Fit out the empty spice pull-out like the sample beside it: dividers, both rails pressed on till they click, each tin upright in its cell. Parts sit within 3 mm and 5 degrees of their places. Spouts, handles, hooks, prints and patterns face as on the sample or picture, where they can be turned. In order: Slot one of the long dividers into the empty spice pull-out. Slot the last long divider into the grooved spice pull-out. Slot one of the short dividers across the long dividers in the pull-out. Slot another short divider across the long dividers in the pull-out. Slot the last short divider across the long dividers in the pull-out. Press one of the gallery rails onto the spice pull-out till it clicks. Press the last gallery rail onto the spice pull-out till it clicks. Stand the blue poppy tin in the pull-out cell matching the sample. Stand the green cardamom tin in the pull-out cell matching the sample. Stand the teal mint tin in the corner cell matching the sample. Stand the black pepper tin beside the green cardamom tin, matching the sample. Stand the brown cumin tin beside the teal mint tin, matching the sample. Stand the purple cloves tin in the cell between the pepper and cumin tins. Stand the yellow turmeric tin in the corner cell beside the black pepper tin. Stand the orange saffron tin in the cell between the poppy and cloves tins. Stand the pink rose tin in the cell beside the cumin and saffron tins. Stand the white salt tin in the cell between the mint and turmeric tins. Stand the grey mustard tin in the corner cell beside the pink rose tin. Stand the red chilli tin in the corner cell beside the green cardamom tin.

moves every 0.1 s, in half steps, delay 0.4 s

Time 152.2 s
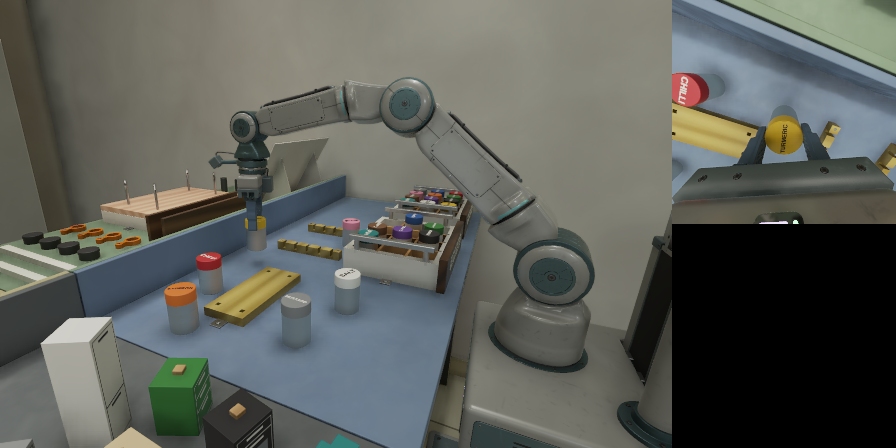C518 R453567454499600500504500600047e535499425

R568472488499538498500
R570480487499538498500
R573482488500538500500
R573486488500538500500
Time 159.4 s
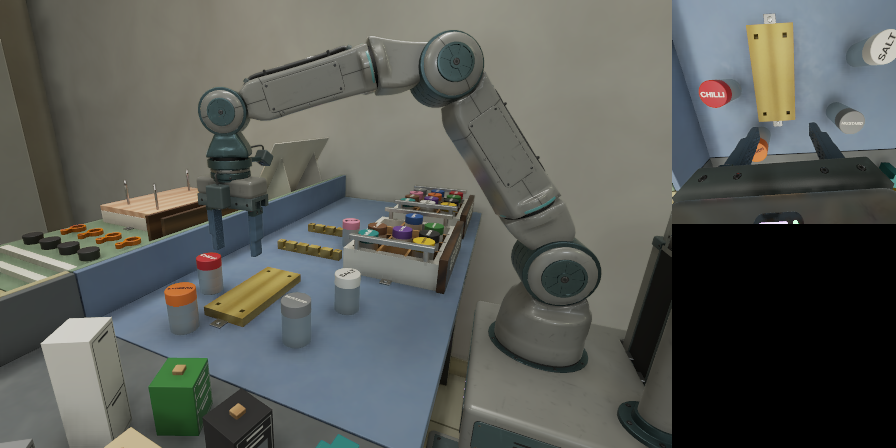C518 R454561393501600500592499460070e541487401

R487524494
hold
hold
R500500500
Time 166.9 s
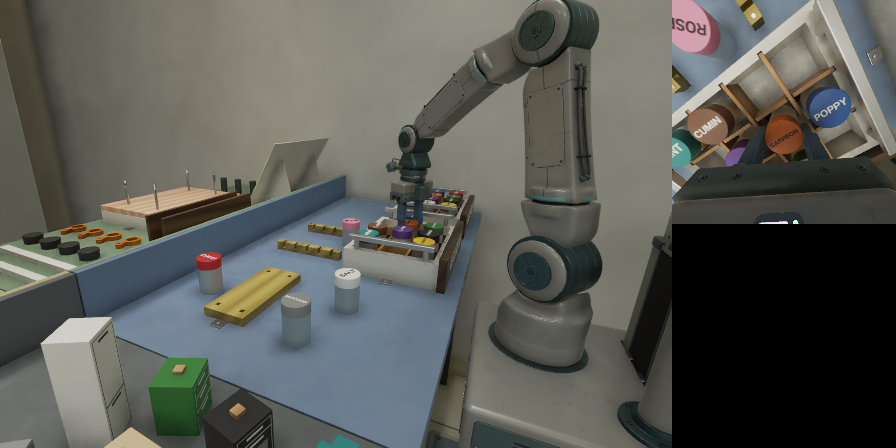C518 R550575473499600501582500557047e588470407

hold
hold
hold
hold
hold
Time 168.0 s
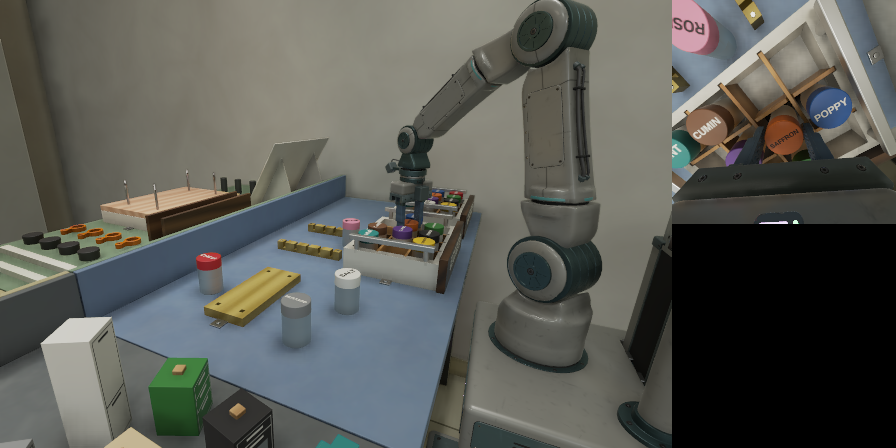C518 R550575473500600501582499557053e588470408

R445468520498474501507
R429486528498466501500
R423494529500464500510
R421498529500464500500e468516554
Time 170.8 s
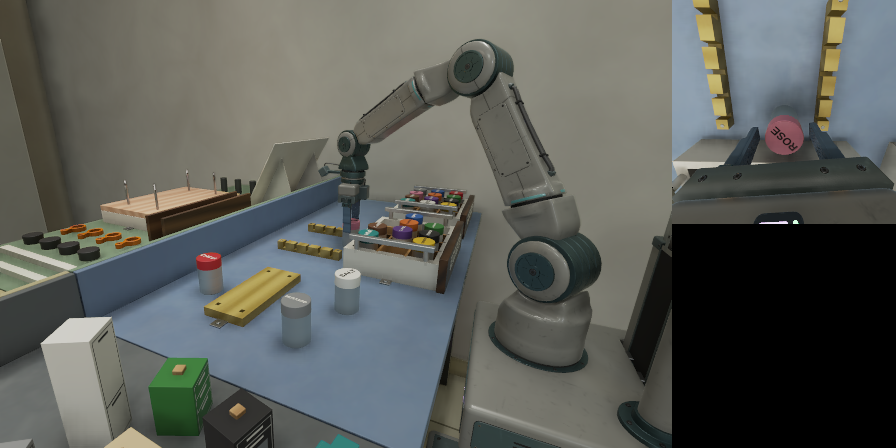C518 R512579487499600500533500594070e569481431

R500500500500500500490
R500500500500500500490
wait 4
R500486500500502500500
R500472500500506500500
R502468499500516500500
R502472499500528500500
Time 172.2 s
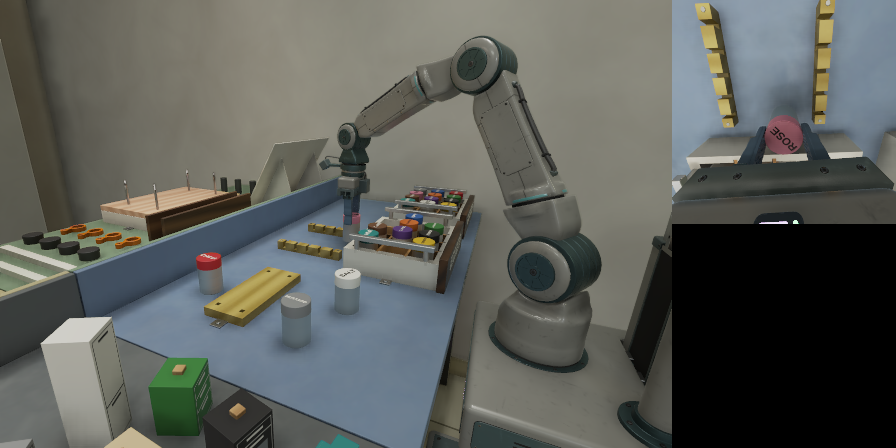C518 R513574487500600500541500591047e570480430

R502478499500538500500
R502478499500538500500
R504476499500536500500
R504476499500536500500
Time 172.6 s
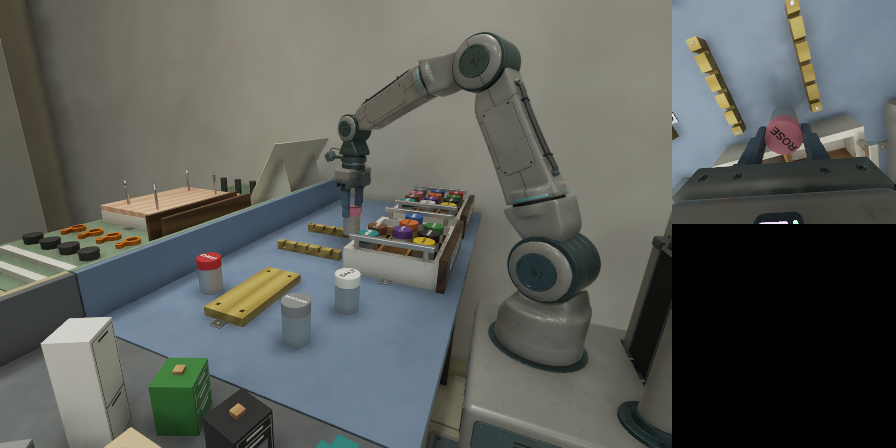C518 R513569487499600500564500577047e570479427

R504478499500536500500
R504480500500538500500
R506478500500538500500
R507478497500536500500
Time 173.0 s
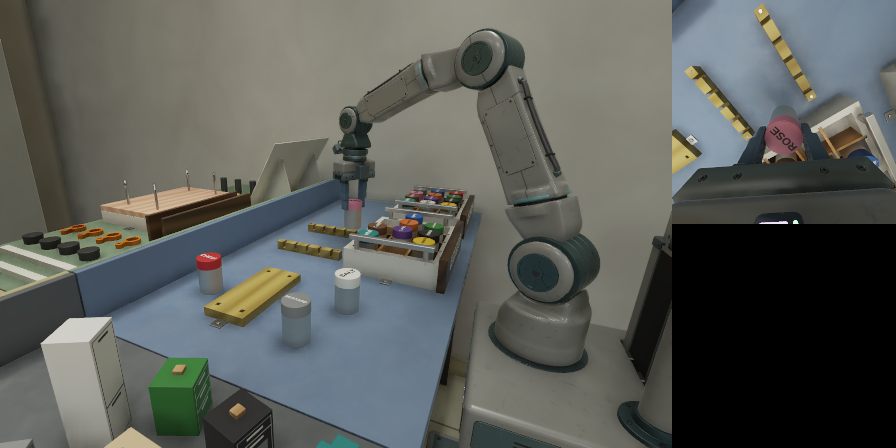C518 R513564487499600500583500556047e570478425

R507478497500536500500
R510480498500536500500
R510480498500538500500
R511480496500538500500
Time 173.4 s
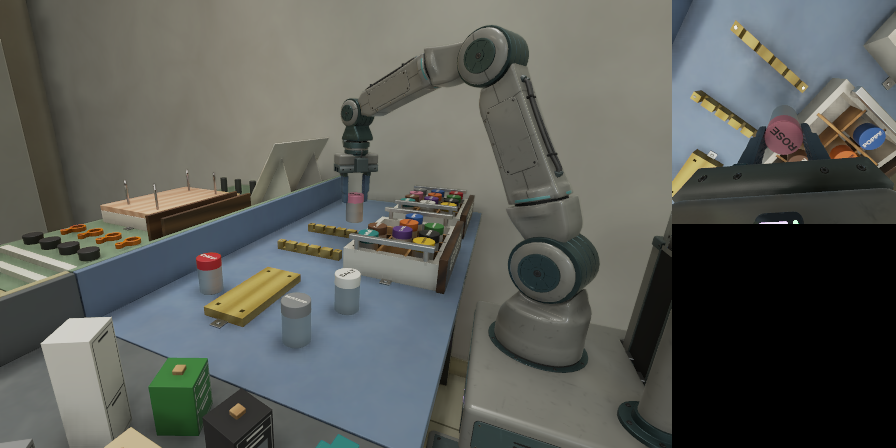C518 R514559487499600500595500531047e571477423

R513482495499536498500
R516484496499536498500
R516486496500536500500
R519488494500536500500
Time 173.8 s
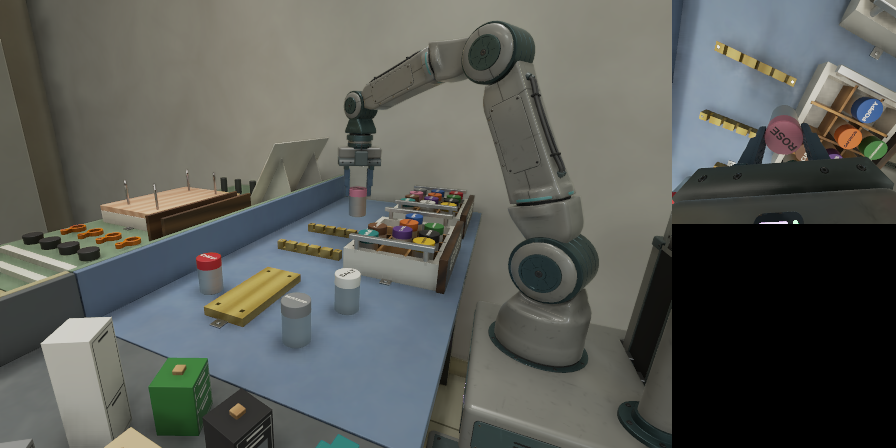C518 R516555486499600501600501503047e572476420

R520490492500538500500
R521494494500538500500
R521496494500536500500
R521498494500536500500
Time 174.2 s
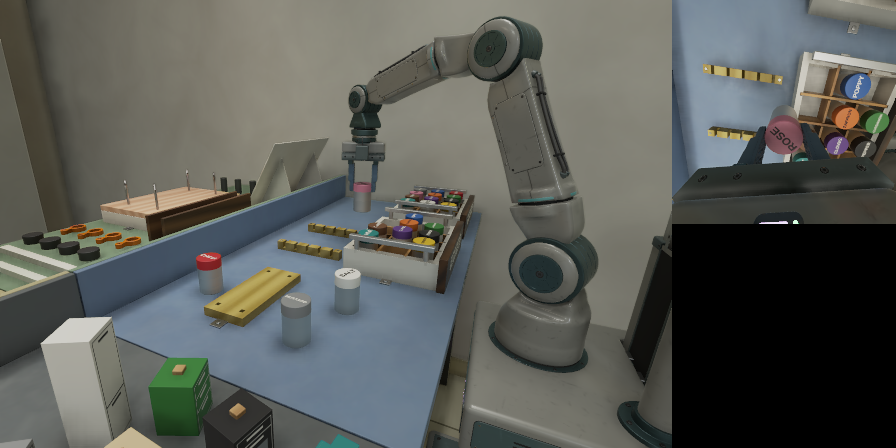C518 R520552485500600500597500476047e573475418

R521500494500536500500
R521500494500536500500
R521500494500538500500
R521500494500538500500
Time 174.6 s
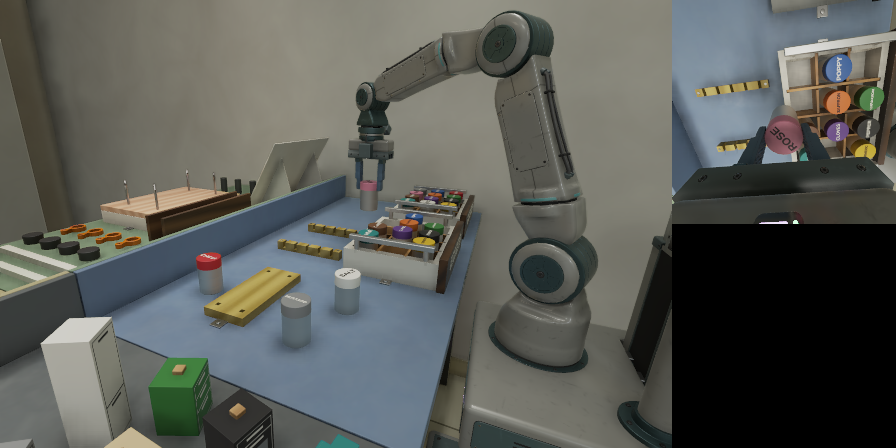C518 R524551484500600500587500450047e576473415

R521502494500536500500
R521502494500536500500
R521502494500536500500
R519506494500532500500
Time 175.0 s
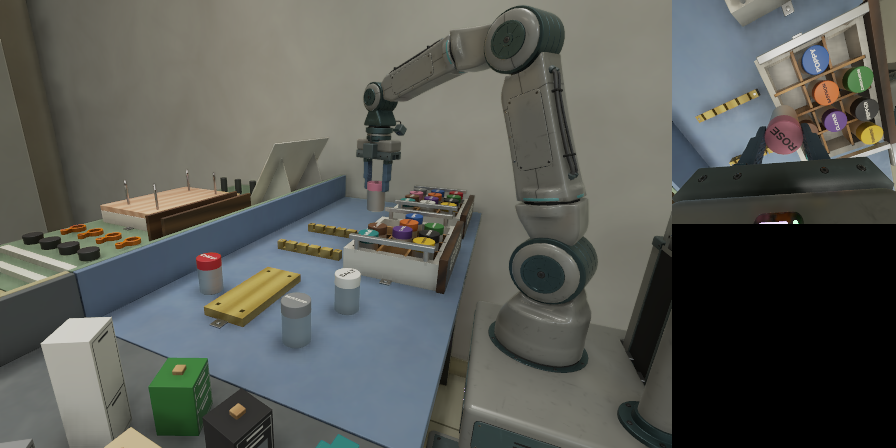C518 R529551482500600500570500428047e578472412

R516512496500520500500
R510518498500508500500
R504514500
R502506499
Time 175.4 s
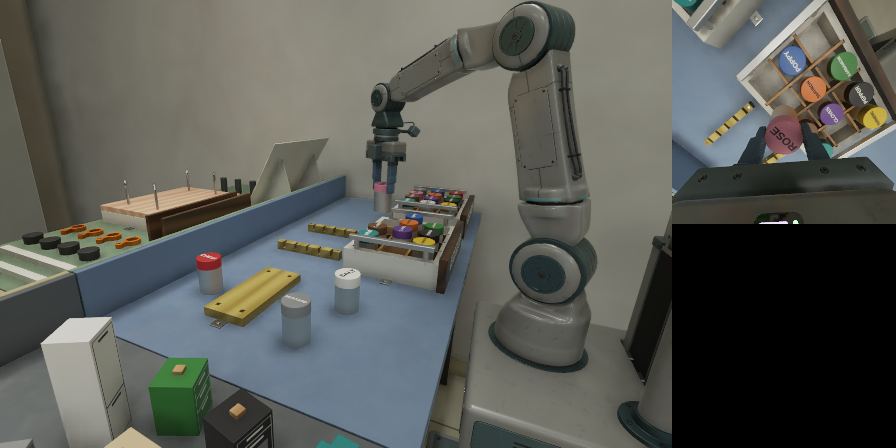C518 R533551481500600500548500412047e581471410

R502500499500500500500
R500498500
hold
hold
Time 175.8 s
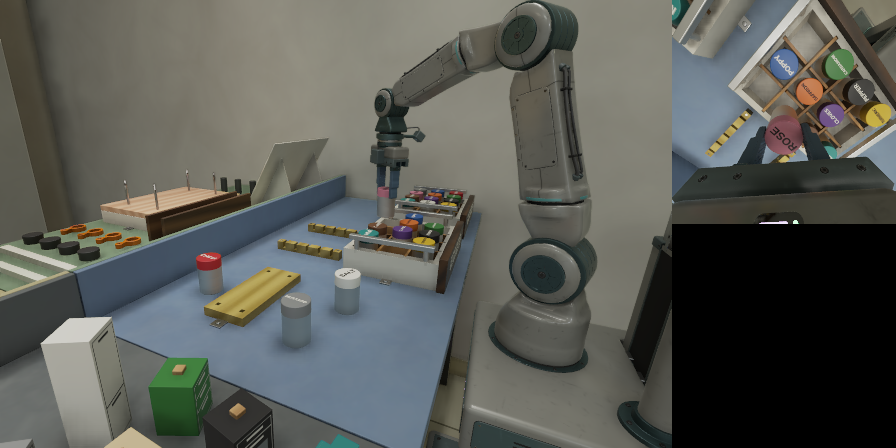C518 R535554481500600500542500409047e581471409

R499514498
R499530498
R500552500500502500500
R502570499
R500574500
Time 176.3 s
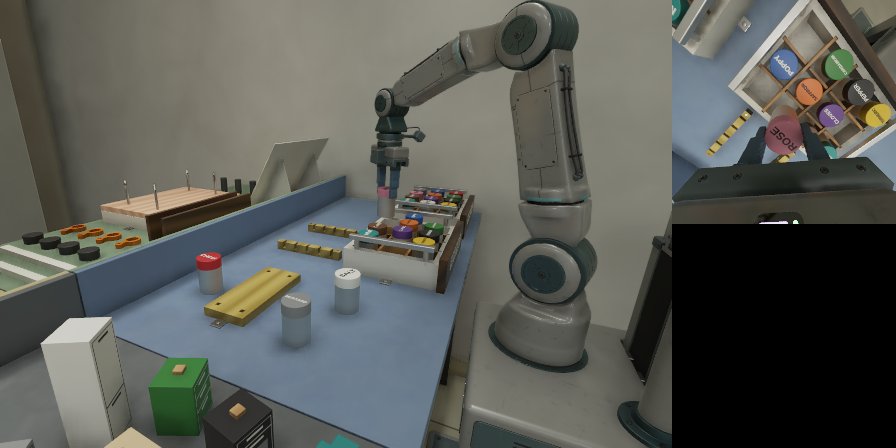C518 R535554481500600500542500409047e582471409

R500564500
R500544500
R500526500
hold
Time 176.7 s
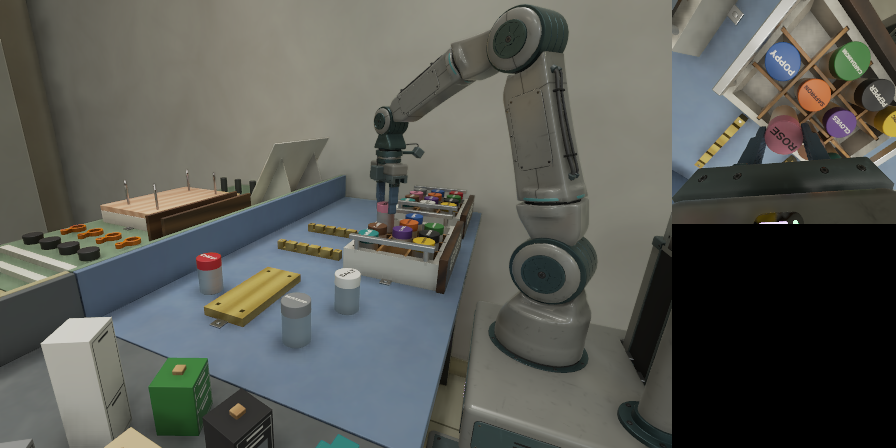C518 R535567480500600500541500409047e579472411

hold
R500500500
hold
R500500500500500500510
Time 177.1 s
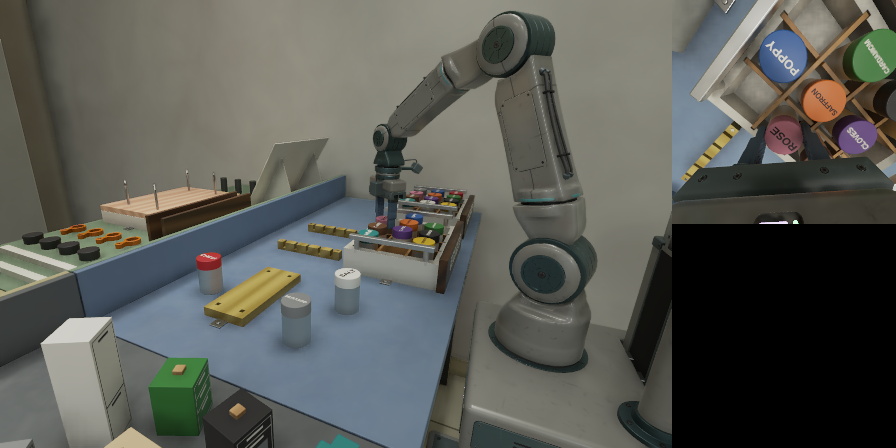C518 R535575480500600500541500409048e576473415

R500500500500500500506
hold
hold
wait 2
R500486500
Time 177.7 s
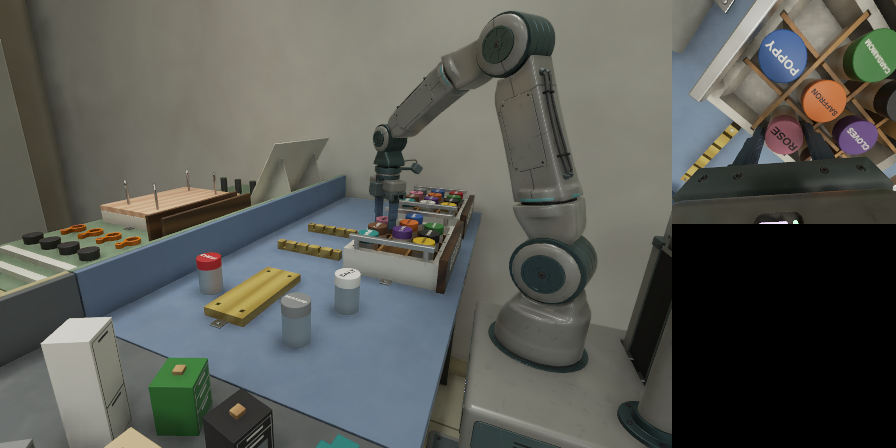C518 R535575480500600500541500409053e576473415

R500468500
R500448496
R498438490500498500500
R488448464500496500500
R477466436500494500500
R468484414500492500500
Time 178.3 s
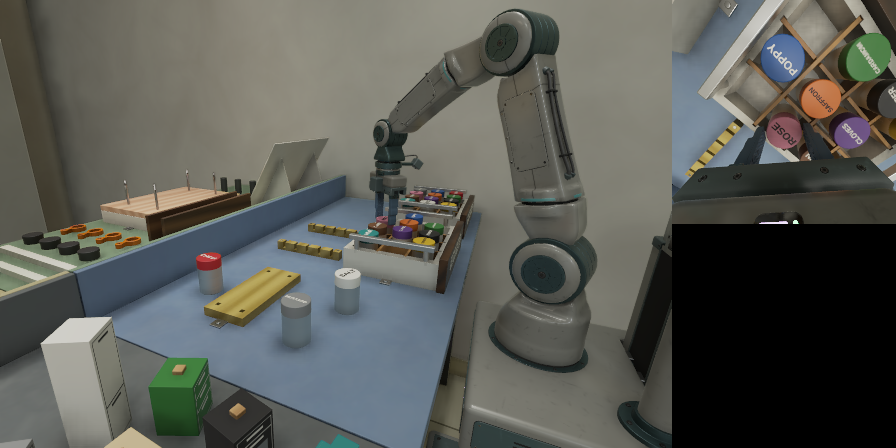C518 R535571480500600500541500409053e577473413

R466494404500490500505
R464500400500490500500
R464500400500492500506
R464500400500492500500
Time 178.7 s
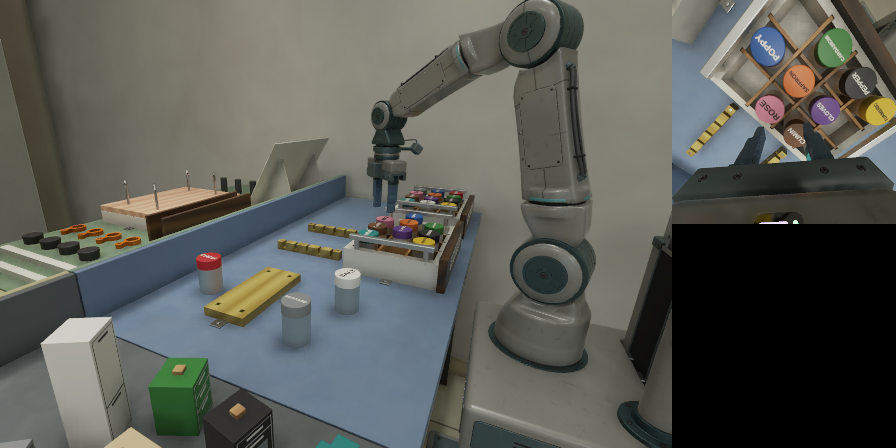C518 R532561471499600500544501410053e582470407

R464500400498490501506
R464500400497490499500
R465500402499490498500
R464500400500490500500
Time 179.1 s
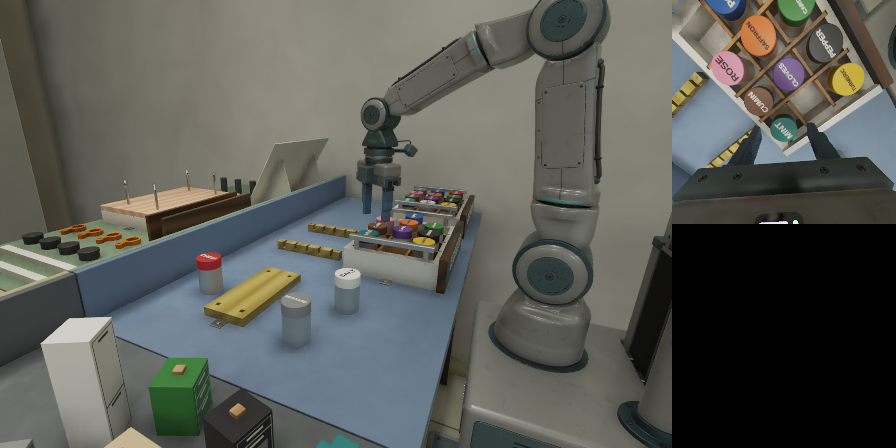C518 R524561449499600501550501414065e588469398

R464500400499490503500
R464502400498492501500
R466504404500492500500
R471514421500492500500
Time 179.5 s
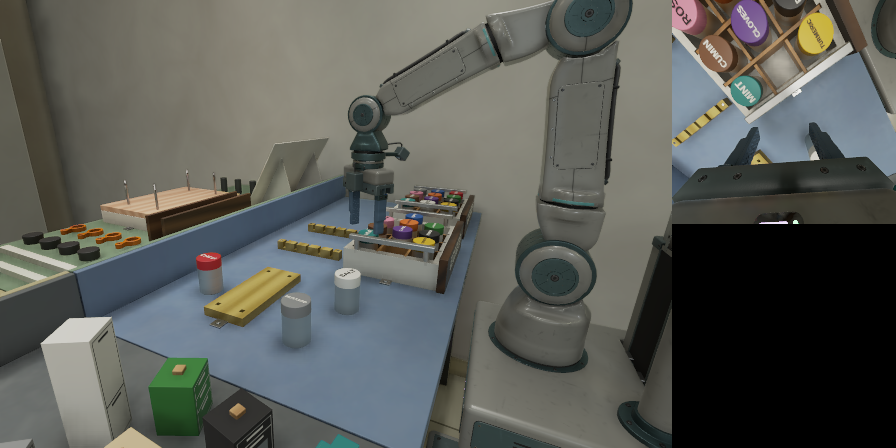C518 R516561427500600500557500418071e590468394

R479524442
R488526470498498501500
R496522489
R502512499
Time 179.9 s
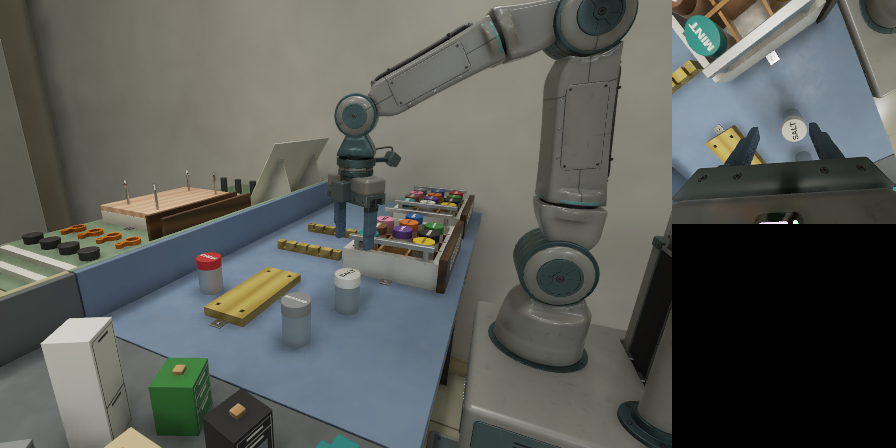C518 R508561406500600500562501421071e590468392

hold
R501500502
hold
hold
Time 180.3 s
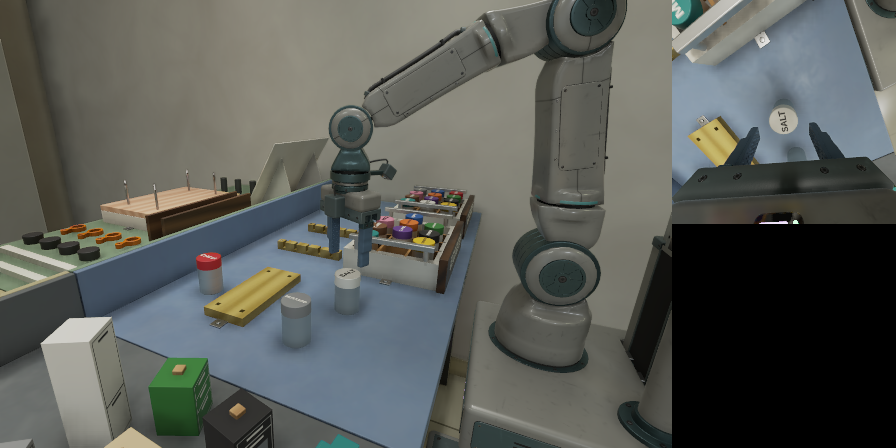C518 R506567400500600500563500422071e586469393

hold
R498512501
R498526501
R498542501
R500552500
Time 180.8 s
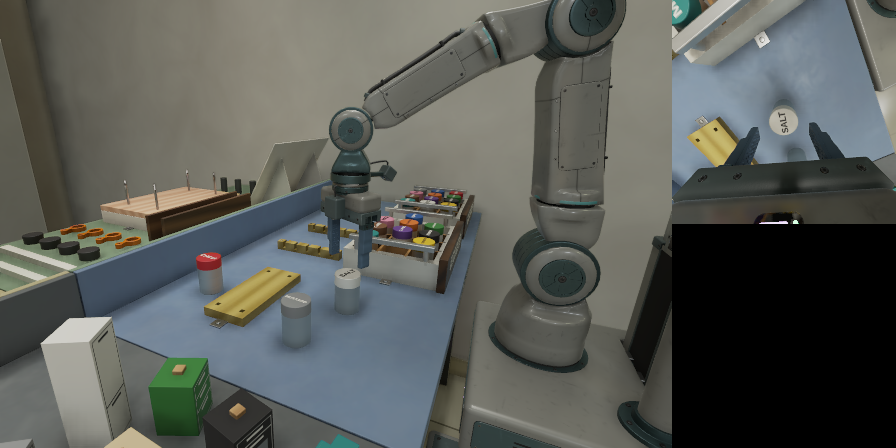C518 R506567401499600500563500422071e586469393

R500546500
R500530500
R500514500
R500504500
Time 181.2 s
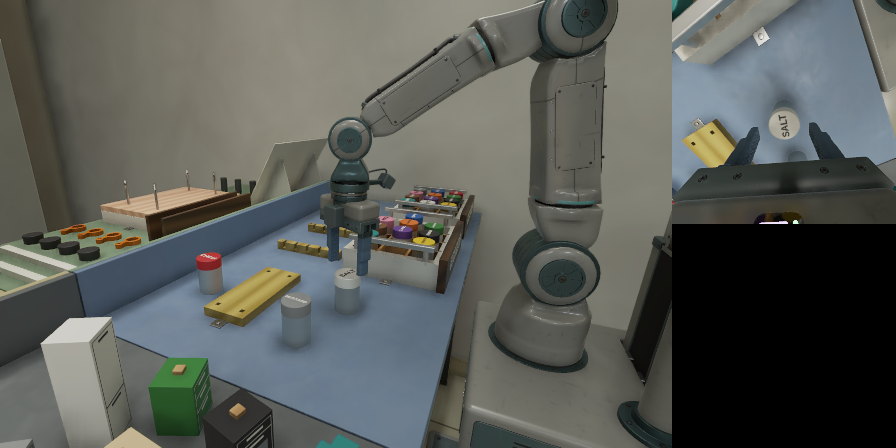C518 R506572401499600500563500422071e583469393

hold
R500498500500500500460
R500500500499500498460
R500500500500500500460
